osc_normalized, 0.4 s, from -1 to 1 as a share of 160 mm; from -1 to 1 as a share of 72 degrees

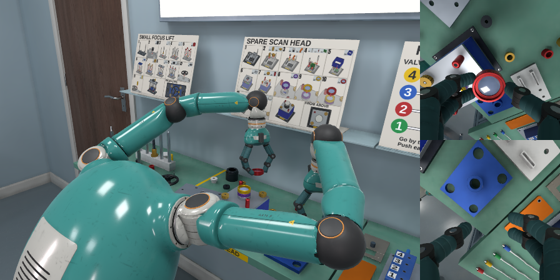R 369 -418 154, 0 0 -100, 71 -71 1, 48, tips 0 -33 145, 12 32 147, -12 32 146. L 472 -163 187, -8 -14 -99, 81 -59 2, 36, tips 0 27 145, 12 -26 146, -12 -26 146. Base. Camera -390 -673 651, 72 61 -34, 65 -76 0

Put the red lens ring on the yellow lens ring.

[0.000, 0.000, 0.000, 0.000, 0.000, 0.000, 0.24, 0.000, 0.000, 0.000, 0.000, 0.000, 0.000, 0.000, 0.000, 0.000, -0.393, -0.008, 0.029, 0.075, -0.085, -0.253, 0.66, 0.000, 0.000, 0.000, 0.000, 0.000, 0.000, 0.000, 0.000, 0.000, 0.000, 0.000, 0.000]
